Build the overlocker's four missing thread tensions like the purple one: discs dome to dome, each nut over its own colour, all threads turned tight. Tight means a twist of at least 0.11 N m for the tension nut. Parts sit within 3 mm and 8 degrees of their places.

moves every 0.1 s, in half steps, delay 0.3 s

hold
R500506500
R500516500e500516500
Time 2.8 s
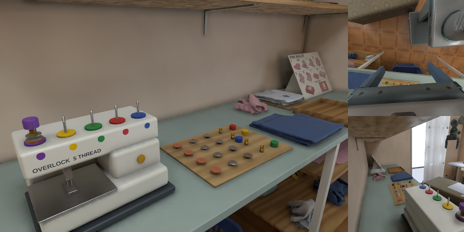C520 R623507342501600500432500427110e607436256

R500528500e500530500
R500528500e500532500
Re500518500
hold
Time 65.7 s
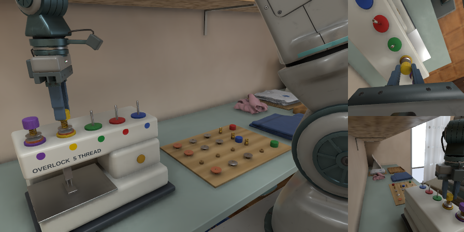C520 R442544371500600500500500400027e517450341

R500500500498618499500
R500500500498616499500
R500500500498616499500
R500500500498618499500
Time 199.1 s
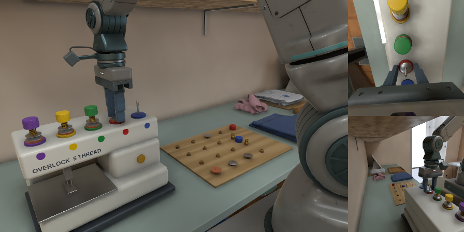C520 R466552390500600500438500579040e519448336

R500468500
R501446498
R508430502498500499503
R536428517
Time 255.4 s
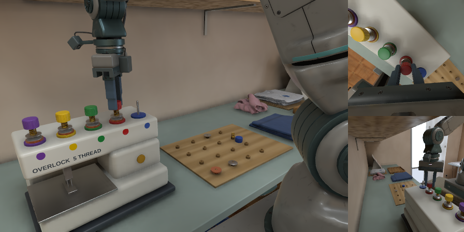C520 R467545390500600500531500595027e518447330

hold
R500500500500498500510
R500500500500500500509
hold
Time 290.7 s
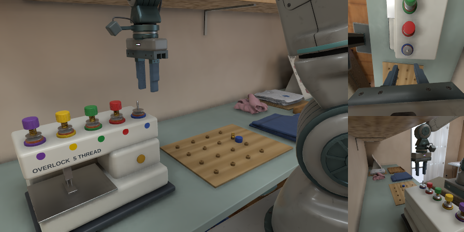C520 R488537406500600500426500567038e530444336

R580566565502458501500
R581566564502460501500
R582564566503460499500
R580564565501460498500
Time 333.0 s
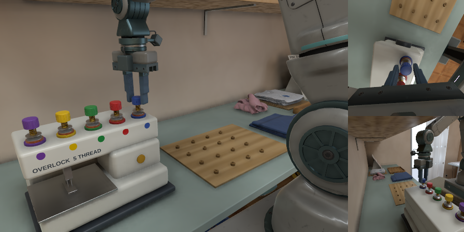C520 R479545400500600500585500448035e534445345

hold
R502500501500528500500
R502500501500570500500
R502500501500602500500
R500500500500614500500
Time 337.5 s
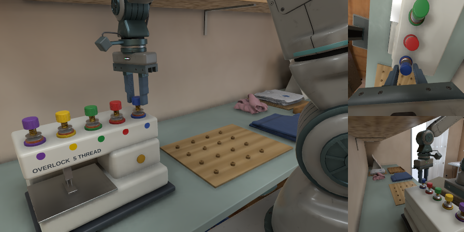C520 R479545400500600500408501539036e526446338

R500500500500384500500
R499500502500386500500
R502500501500386500500
R501500498500386500500
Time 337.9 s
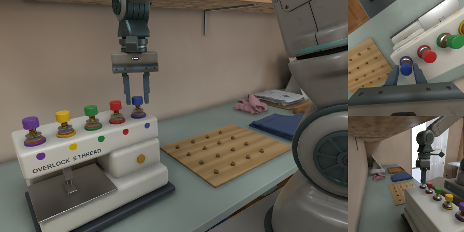C520 R479545400500600500405500470036e528445339

R500500500500384500500
R500500500500384500500e505500504
R500500500500386500500
R501500498502386501500
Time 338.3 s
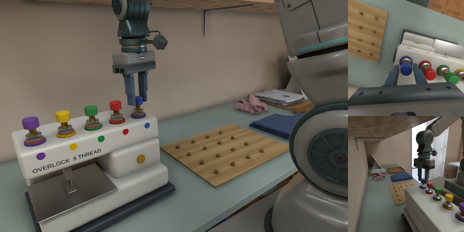C520 R479545400500600500464500407036e531445342

R500500500502386501500
R502498501500384500500
R500498500500386500500
R500500500500414500500
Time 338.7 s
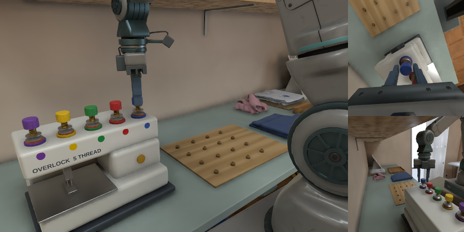C520 R479545400500600500542500409036e533445343

R500500500500456500500
hold
R500500500500498500482
hold
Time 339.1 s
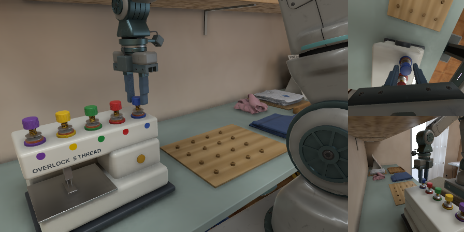C520 R479545400500600500584500446036e534445345

hold
hold
R502500501500502500500
R502500501500528500500
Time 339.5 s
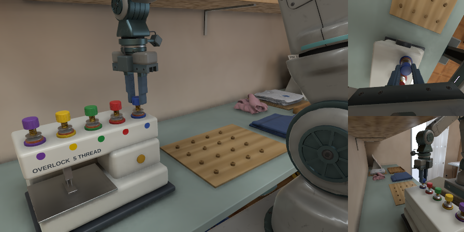C520 R479545400500600500586500448027e534445345

R502500501500570500500
R502500501500602500500
R500500500500612500500
R500500500500614500500
R500500500500614500500
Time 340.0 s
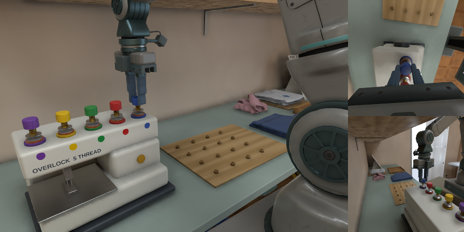C520 R479545400500600500566500425027e534445344

R500500500500614500500
R500500500500614500500
R500502500500614500500
R502502501500614500500
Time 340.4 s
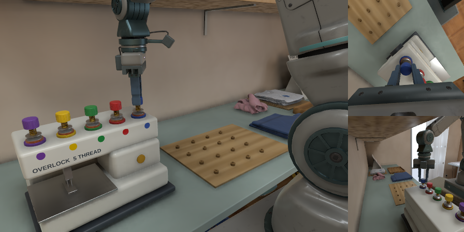C520 R479545400500600500493500400027e532445343

R502502501498614499500
R502502501498614499500
R502502501500614500500
R502502501500612500500e484502486
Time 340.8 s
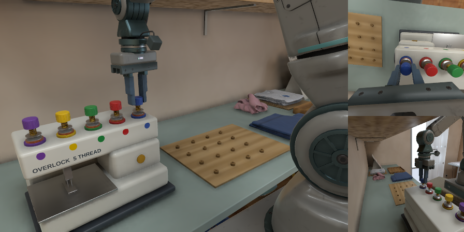C520 R479545400500600500424500435027e530445341

R502502501500612500500
R502502501500614500500
R502502501500614500500
R502502501500614500500
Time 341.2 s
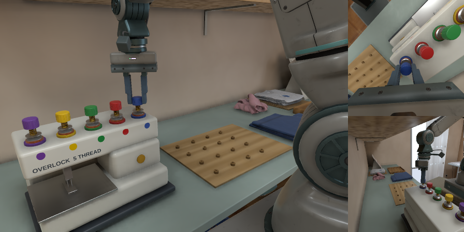C520 R479545400500600500400500508027e527445339

R502502501500614500500
R502502501500614500500
R502502501500614500500
R502502501500614500500
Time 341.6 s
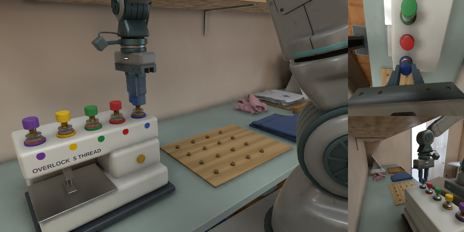C520 R479545400500600500444500583027e524446336

R502502501500596500500
R502502501500570500500
R502502501500550500500
R502502501500544500500
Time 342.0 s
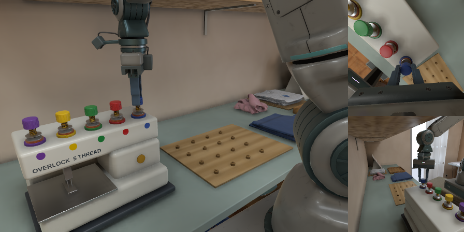C520 R479545400500600500516500599027e521446334

R502502501500542500500
R502502501500542500500e486504491
R502502501500532500500
R502502501500518500500
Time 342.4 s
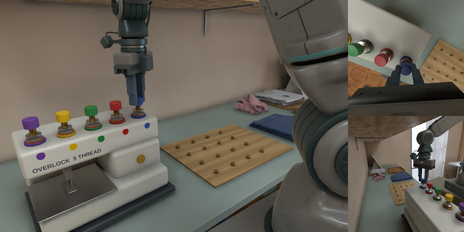C520 R479545400500600500544500590027e520447333

hold
hold
R502502501500500500514
hold
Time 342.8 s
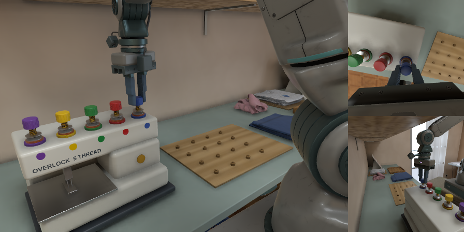C520 R479545400500600500559500581027e518447331

hold
hold
R500496500500500500504
R500486500
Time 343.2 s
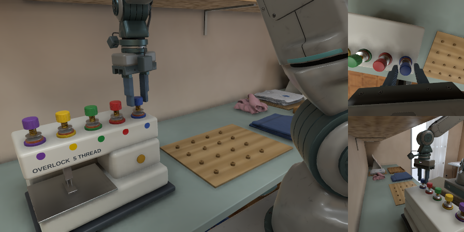C520 R479545400500600500560500580041e518447331

R501472498
R503454493
R512442484500498500535
R527434471
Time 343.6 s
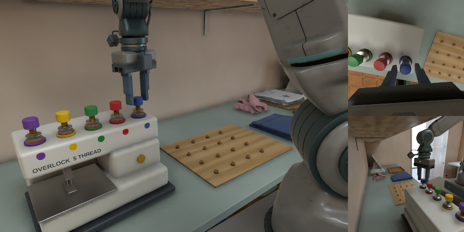C520 R479544400500600500560500580045e519447331

R543432458
R553434452
R551442451498500499500
R538458460
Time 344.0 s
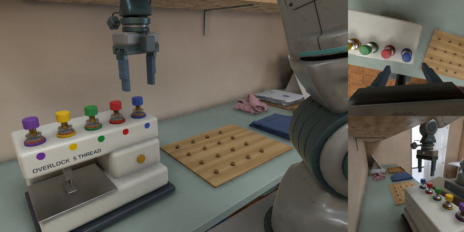C520 R482532396500600501559499581080e527443328

R524472471
R511486485
hold
hold
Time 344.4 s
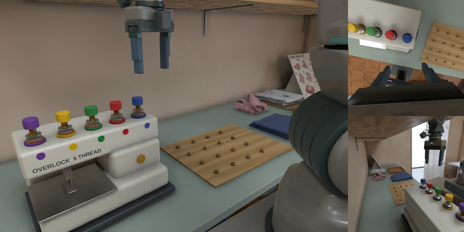C520 R492521386500600500559500581080e549438323

hold
hold
hold
hold
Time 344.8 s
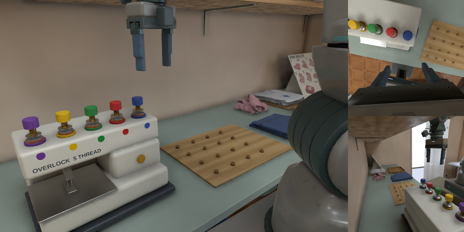C520 R492520386500600500559500581080e550438323

hold
hold
hold
hold
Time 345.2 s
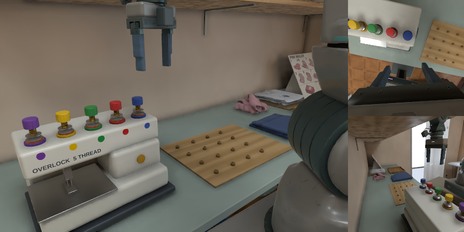C520 R492520386500600500559500581080e550438323

hold
hold
hold
hold
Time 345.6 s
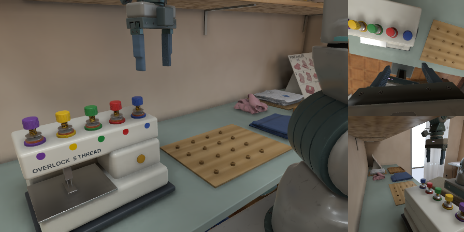C520 R492520386500600500559500581080e550438323

done
